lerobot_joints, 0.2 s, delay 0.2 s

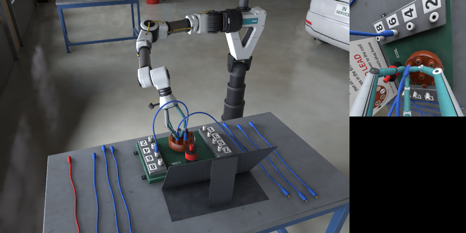R joints 100 84 -121 79 -69 51 25, 532 -537 128, 34 18 -92, -75 65 -15, 11, tips 0 -13 198, 9 5 197, -11 4 199. Torso joints 438. Base. Camera 1596 -786 935, -82 18 -54, 22 98 -1
{"j1.pos": 100.2, "j2.pos": 84.0, "j3.pos": -120.8, "j4.pos": 79.2, "j5.pos": -68.9, "j6.pos": 51.3, "j7.pos": 25.3, "grip.pos": 6, "thumb_x.pos": 0.0, "thumb_y.pos": -13.5, "thumb_z.pos": 197.5, "index_x.pos": 9.2, "index_y.pos": 5.3, "index_z.pos": 197.1, "middle_x.pos": -10.5, "middle_y.pos": 3.8, "middle_z.pos": 198.7, "t1.pos": 438.0, "forward.pos": 0.0, "left.pos": 0.0, "turn_left.pos": 0.0}

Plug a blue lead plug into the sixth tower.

{"j1.pos": 100.5, "j2.pos": 84.1, "j3.pos": -120.3, "j4.pos": 79.6, "j5.pos": -69.5, "j6.pos": 52.3, "j7.pos": 25.9, "grip.pos": 19, "thumb_x.pos": 0.0, "thumb_y.pos": 13.6, "thumb_z.pos": 186.6, "index_x.pos": -23.6, "index_y.pos": -13.6, "index_z.pos": 180.2, "middle_x.pos": 25.6, "middle_y.pos": -14.5, "middle_z.pos": 178.7, "t1.pos": 437.7, "forward.pos": 0.2, "left.pos": -0.2, "turn_left.pos": 0.0}
